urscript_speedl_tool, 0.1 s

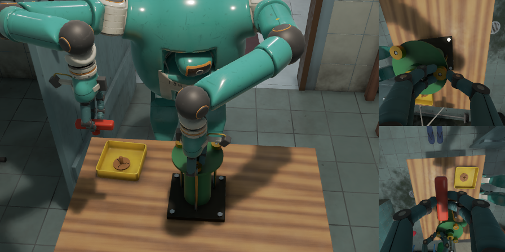R -234 747 837, 1 100 0, 7 0 100, 15, tips 0 -16 144, 12 16 145, -12 16 145. L 11 850 787, 3 99 16, -22 16 -96, 14, tips 0 15 144, 12 -17 146, -12 -16 146. Base. Camera 1049, 0 67 74, 100 1 0

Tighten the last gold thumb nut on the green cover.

speedl(in_tool([0.000, 0.000, 0.000, 0.00, 0.00, 0.00]), a=5) # right
rq_move(254) # right
set_thumb([0.000, 0.000, 0.000]) # right
set_index([0.000, 0.000, 0.000]) # right
set_middle([0.000, 0.000, 0.000]) # right
speedl(in_tool([-0.008, -0.003, 0.001, 0.01, 0.22, 1.39]), a=5) # left
rq_move(255) # left
set_thumb([0.000, 0.000, 0.000]) # left
set_index([0.000, 0.000, 0.000]) # left
set_middle([0.000, 0.000, 0.000]) # left
set_base([0.000, 0.000, 0.00])
